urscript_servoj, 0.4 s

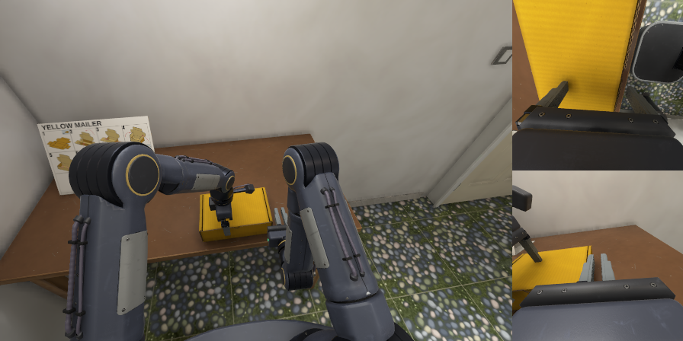R joints -16 68 -14 134 12 -101 -1, 482 -150 121, 99 -1 -14, -2 -100 -3, 12. L joints -26 54 -8 89 -21 42 -53, 512 33 84, 8 0 -100, -100 -1 -8, 110. Torso joints 569. Base. Camera 54 -11 765, 70 -10 -71, -13 -99 0
servoj([-0.2839, 1.1911, -0.2498, 2.3464, 0.2144, -1.7673, -0.0152]) # right
rq_move(227) # right
servoj([-0.4473, 0.9472, -0.1350, 1.5562, -0.3750, 0.7256, -0.9177]) # left
rq_move(0) # left
set_torso([0.569])
set_base([0.000, 0.000, 0.0000])

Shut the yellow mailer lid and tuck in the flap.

servoj([-0.2841, 1.1908, -0.2497, 2.3472, 0.2146, -1.7681, -0.0152]) # right
servoj([-0.4544, 0.8925, -0.1191, 1.5452, -0.3622, 0.8037, -0.9305]) # left
